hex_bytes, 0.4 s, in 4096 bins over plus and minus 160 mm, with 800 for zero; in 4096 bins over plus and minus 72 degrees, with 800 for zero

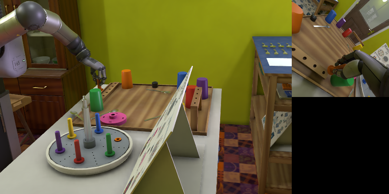R -217 436 1303, 0 100 0, 94 0 -34, 8, tips 13 28 105, 19 47 105, 4 49 106, -8 34 55. Base. Camera 1336, -2 37 93, 100 4 0

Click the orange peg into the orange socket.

670BE777E803806868FFF800800800800800800800800800800800800800800800
